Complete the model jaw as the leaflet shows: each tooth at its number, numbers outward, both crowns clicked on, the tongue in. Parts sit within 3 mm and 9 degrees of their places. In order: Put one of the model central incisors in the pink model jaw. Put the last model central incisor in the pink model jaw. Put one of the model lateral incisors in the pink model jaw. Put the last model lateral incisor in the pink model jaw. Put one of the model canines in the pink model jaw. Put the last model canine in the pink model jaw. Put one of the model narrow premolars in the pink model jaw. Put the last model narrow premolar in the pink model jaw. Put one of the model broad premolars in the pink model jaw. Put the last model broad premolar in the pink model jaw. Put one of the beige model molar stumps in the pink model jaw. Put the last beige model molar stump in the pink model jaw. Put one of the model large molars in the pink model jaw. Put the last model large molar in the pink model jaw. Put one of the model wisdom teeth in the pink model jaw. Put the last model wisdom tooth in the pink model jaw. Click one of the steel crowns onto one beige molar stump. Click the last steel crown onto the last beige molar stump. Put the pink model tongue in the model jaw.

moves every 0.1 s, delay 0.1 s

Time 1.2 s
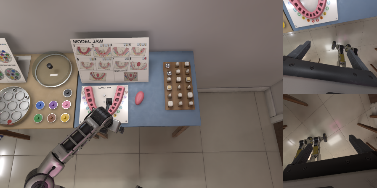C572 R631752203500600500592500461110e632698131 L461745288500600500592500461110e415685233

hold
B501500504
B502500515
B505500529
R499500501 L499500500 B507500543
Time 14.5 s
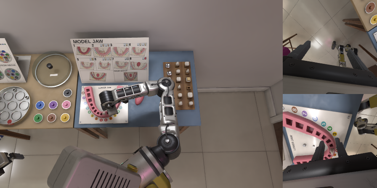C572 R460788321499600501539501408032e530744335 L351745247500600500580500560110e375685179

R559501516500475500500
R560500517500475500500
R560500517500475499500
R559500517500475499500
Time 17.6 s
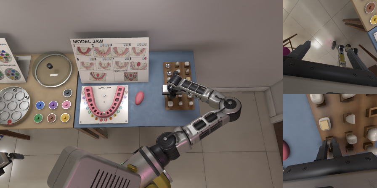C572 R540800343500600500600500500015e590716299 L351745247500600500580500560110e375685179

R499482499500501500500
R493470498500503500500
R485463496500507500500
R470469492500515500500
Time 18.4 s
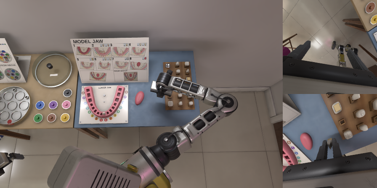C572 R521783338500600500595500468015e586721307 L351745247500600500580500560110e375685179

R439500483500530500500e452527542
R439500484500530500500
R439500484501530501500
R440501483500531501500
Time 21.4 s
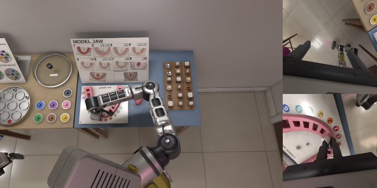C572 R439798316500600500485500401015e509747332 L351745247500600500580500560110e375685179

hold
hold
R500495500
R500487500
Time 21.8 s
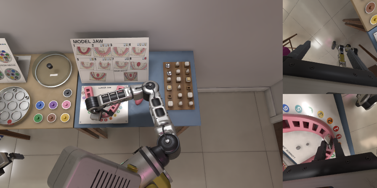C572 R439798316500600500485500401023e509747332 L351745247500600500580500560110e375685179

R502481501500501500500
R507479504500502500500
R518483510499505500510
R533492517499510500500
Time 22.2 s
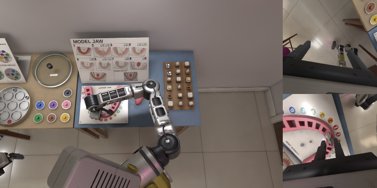C572 R440791317500600500483500401023e510744334 L351745247500600500580500560110e375685179

R546499523500515499500
R553501527500517499500
R556500528500517500500
R557500529500517500500
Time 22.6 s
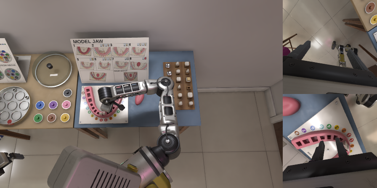C572 R459789326500600500464500407033e530742336 L351745247500600500580500560110e375685179

R557500529500517499500
R556500529500518499500
R556500529500518500500
R556500529500517500500
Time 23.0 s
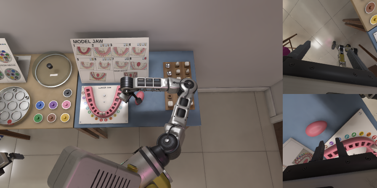C572 R484789339500600500440500420033e555738330 L351745247500600500580500560110e375685179

R557500528500517500500
R556500529500518500500
R556500529500518499500
R557500529500517499500
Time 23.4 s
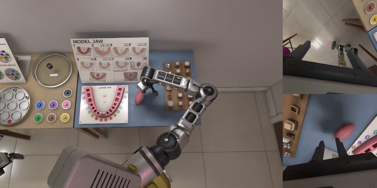C572 R509789351499600500421499439033e574731320 L351745247500600500580500560110e375685179

R557500529500517500500
R556500529500518500500
R556500529500518500500
R556500529500517499500
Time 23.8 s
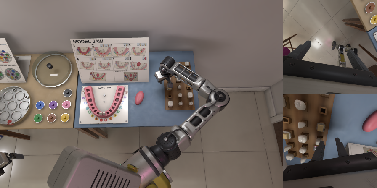C572 R534789364500600500407499462033e583724311 L351745247500600500580500560110e375685179

R556501528500517499500
R555501528501517500500
R549502525501515500500
R537505519500512499500
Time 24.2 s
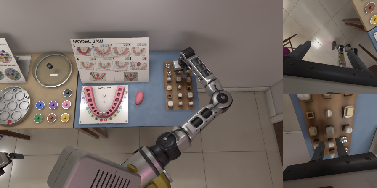C572 R559789376499600500401499488033e584723309 L351745247500600500580500560110e375685179

R523506512500507499500
R509505505
R502503501
hold
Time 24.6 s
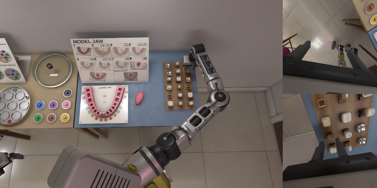C572 R570791382499600500400499500033e583725311 L351745247500600500580500560110e375685179

hold
R499500500500501500500
hold
hold
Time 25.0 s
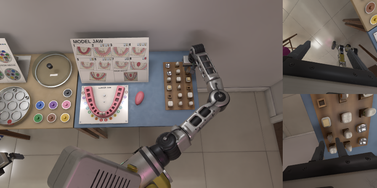C572 R570791382500600500400500500033e583725311 L351745247500600500580500560110e375685179

R500510500
R500520500
R500522501
R499518501
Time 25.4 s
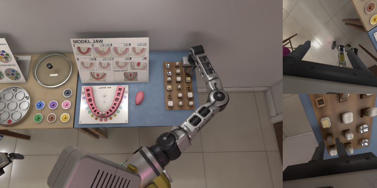C572 R570795382500600500400500500033e582726312 L351745247500600500580500560110e375685179

R500510500
hold
hold
R500500500500500500467
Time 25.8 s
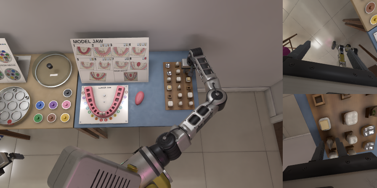C572 R570800382500600500400500501033e581727313 L351745247500600500580500560110e375685179

hold
hold
hold
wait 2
R500491500
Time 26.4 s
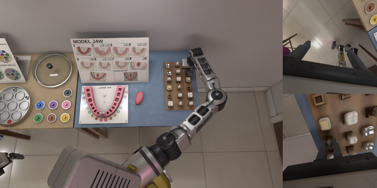C572 R570800382500600500400500501016e581727313 L351745247500600500580500560110e375685179

R499481499500499500500
R494468497500495500500
R486462493500488500500
R472469486500475500500
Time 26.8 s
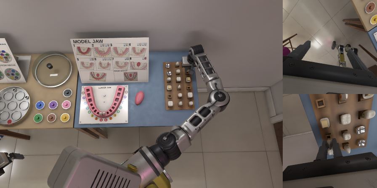C572 R568790381500600500400500495016e583725311 L351745247500600500580500560110e375685179

R459482480500463500500
R452492477500457500500
R449498475499454500500
R447501475499453500500
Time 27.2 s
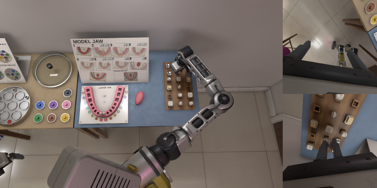C572 R550783372500600501419501442016e585722309 L351745247500600500580500560110e375685179

R446501475499453500500
R447500474499453500500
R447500474500453501500
R447501475500453501500e483511518
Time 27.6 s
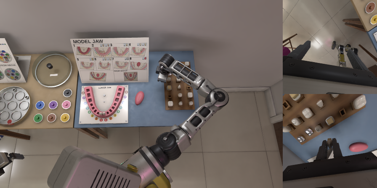C572 R526783361501600500478500402016e581725313 L351745247500600500580500560110e375685179

R447500475499453500500e476511522
R448500475499453500500
R448500475500453500500
R447500475500453500500
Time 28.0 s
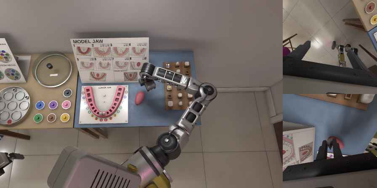C572 R503783350500600500548500412016e571731322 L351745247500600500580500560110e375685179

R447500474499454500500
R448501474499454501500
R448500475500453501500
R447500475500453500500e449506514
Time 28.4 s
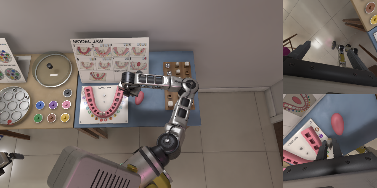C572 R480783339500600500594500466016e554737331 L351745247500600500580500560110e375685179

R447500475500453500500e447503511
R447500475500453501500
R448500475500453501500
R448500475500453501500
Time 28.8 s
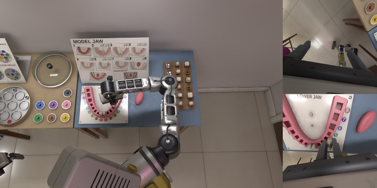C572 R456783328500600500593500536016e530739336 L351745247500600500580500560110e375686179

R450501476500455500500
R459503480500464500500
R471506485500474501500
R485506492500485501500
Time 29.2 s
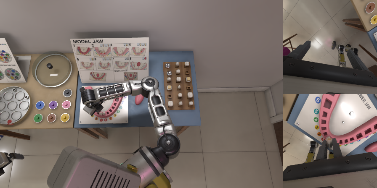C572 R436784319501600500556500583016e508739334 L351745247500600500580500560110e375685179

R495503498
R499502500
R500501500500500500500
hold
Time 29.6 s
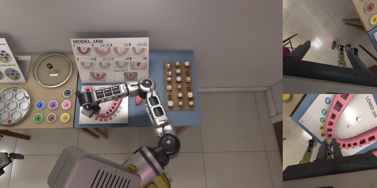C572 R434786317500600500548500588016e504739333 L351745247500600500580500560110e375685179

hold
R501506501
R501513501
R500516500
R500516500
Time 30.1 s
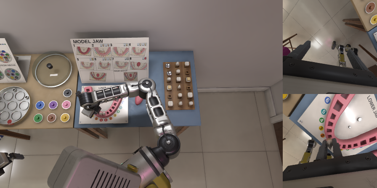C572 R434788318500600500548500588016e504741333 L351745247500600500580500560110e375685179

R500515500
R501514500
R500513500
R500511500
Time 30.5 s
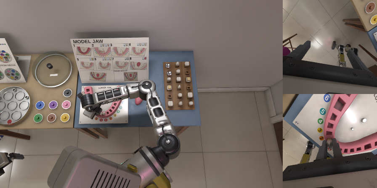C572 R434795318500600500548500588016e505744332 L351745247500600500580500560110e375685179

R500506500
hold
hold
R500501500500500500510
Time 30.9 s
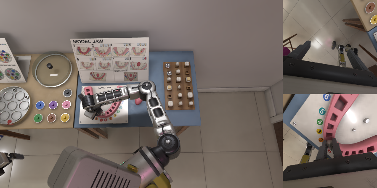C572 R434798318500600500548500588016e505745332 L351745247500600500580500560110e375685179

R500501500500500500508
hold
hold
R500495500
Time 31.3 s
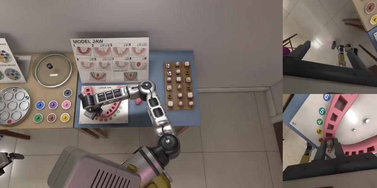C572 R434798318500600500548500588024e505745332 L351745247500600500580500560110e375685179

R500487500
R503480501500501500500
R509478503500502500500
R523483507500505500509
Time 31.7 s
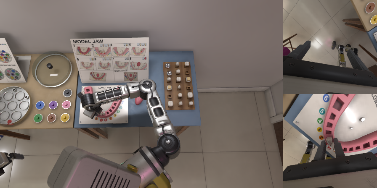C572 R435792318500600500549500587024e505743333 L351745247500600500580500560110e375685179

R541492514500510500500
R554498518500514500500
R560501519500516500500
R562501520500516500500
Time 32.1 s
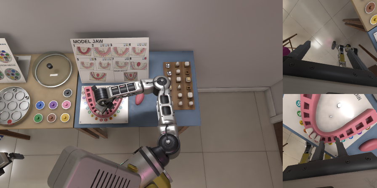C572 R454788324500600500563500578033e522740336 L351745247500600500580500560110e375685179

R563500521499516499500
R564500520499516499500
R563500520500516500500
R563501521500516499500
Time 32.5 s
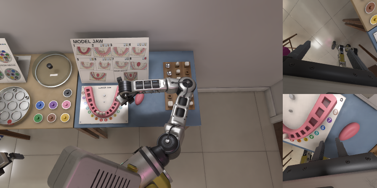C572 R482788333499600500580500560033e551737332 L351745247500600500580500560110e375686179

R563500521500516499500
R563500521500516500500
R564500520500517500500
R564500521500517499500
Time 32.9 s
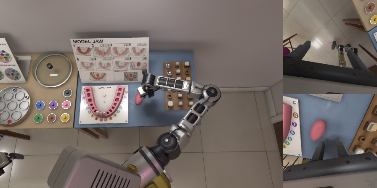C572 R510788342499600500592500539033e575729319 L351745247500600500580500560110e375686179

R563500521500516499500
R562500520500516500500
R562500520500516500500
R556502518500514500500
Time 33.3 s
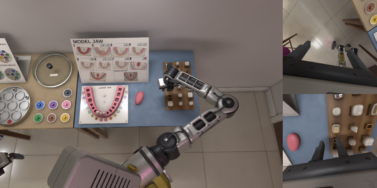C572 R538788350500600500599500514033e588719303 L351745247500600500580500560110e375685179

R545505515500511499500e507496487
R529507510500507499500
R512506504
R503504501500501500500
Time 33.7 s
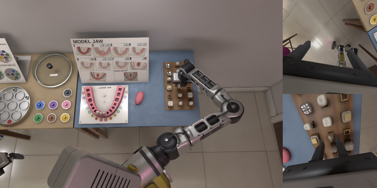C572 R555791356500600500600500500033e592716297 L351745247500600500580500560110e375685179

hold
hold
hold
R500510499
R500519499
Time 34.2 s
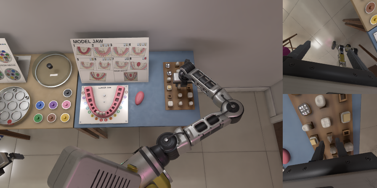C572 R555791356500600500600500500033e592716297 L351745247500600500580500560110e375685179

R500521500
R500518501
R500510500
hold
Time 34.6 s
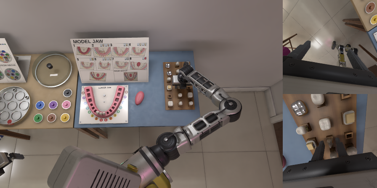C572 R555800356500600500600500500033e591717299 L351745247500600500580500560110e375685179

hold
R500500500500500500467
hold
hold
